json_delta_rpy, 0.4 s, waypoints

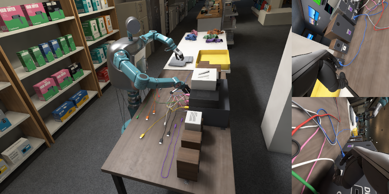R 599 -121 52, 60 4 -80, -6 100 1, 9, tips 19 29 107, 18 62 108, 7 45 64. L 430 372 163, 13 24 -96, -89 46 0, 9, tips 18 -30 106, 18 -64 108, 7 -43 74. Base. Camera 743 -1378 830, -34 78 -52, 94 33 -12

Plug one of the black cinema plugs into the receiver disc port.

{"right": {"position": {"x": -34.6, "y": -57.2, "z": 129.8}, "rotation": {"roll": -0.2, "pitch": -0.2, "yaw": -15.2}, "grip": 0.14, "thumb": {"thumb_x": -1.4, "thumb_y": -2.3, "thumb_z": -0.4}, "index": {"index_x": -0.7, "index_y": 4.9, "index_z": -0.4}, "middle": {"middle_x": 0.0, "middle_y": -0.5, "middle_z": 9.8}}, "left": {"position": {"x": -0.5, "y": 0.0, "z": 0.2}, "thumb": {"thumb_x": -0.1, "thumb_y": 0.0, "thumb_z": -0.1}, "index": {"index_x": -0.3, "index_y": -0.4, "index_z": -0.1}, "middle": {"middle_x": 0.0, "middle_y": -0.4, "middle_z": 0.1}}}
